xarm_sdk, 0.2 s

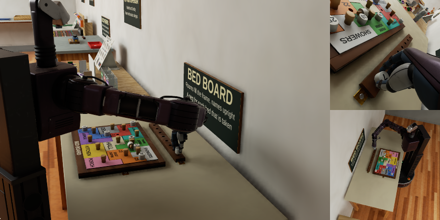R 460 -213 47, -1 0 -100, 30 95 0, 18, tips 12 28 106, 19 58 106, 2 58 106, -8 34 56, -17 33 50. Base. Camera -529 -1068 641, 69 65 -32, 68 -73 0
arm.set_servo_cartesian([459.8, -213.3, 46.9, -179.9, -0.4, 162.5])
arm.set_gripper_position(186)
arm.move_thumb(12.0, 27.5, 105.6)
arm.move_index(18.9, 57.7, 106.3)
arm.move_middle(1.9, 57.7, 105.7)
arm.move_ring(-8.3, 33.7, 55.7)
arm.move_little(-17.5, 32.7, 50.0)
base.move(0.0, 0.0, 0.0)

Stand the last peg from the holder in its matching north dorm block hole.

arm.set_servo_cartesian([458.9, -207.7, 75.6, -179.9, -0.4, 162.5])
arm.set_gripper_position(27)
arm.move_thumb(11.9, 41.8, 101.5)
arm.move_index(18.8, 52.1, 105.0)
arm.move_middle(2.6, 50.5, 102.7)
arm.move_ring(-8.7, 33.7, 55.9)
arm.move_little(-18.0, 32.8, 50.1)
base.move(0.1, 0.2, 0.0)
